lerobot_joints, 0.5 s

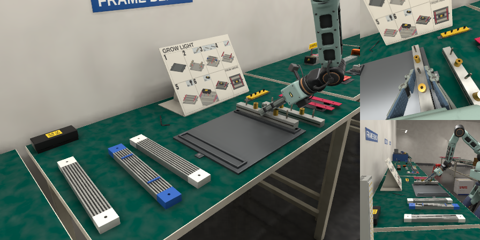R joints -5 50 -33 130 144 55 31, 552 -146 858, 75 1 -66, 0 -100 -1, 29. Torso joints 372. Base. Camera -24 723 1302, 71 -56 -43, -63 -77 -5
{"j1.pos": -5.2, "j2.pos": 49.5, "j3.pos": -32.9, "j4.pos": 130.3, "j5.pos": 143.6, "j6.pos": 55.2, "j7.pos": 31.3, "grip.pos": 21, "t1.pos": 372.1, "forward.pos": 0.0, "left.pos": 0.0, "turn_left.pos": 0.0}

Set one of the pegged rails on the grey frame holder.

{"j1.pos": -4.0, "j2.pos": 51.8, "j3.pos": -32.3, "j4.pos": 130.2, "j5.pos": 144.9, "j6.pos": 58.7, "j7.pos": 29.8, "grip.pos": 13, "t1.pos": 372.1, "forward.pos": 0.1, "left.pos": -0.1, "turn_left.pos": 0.0}
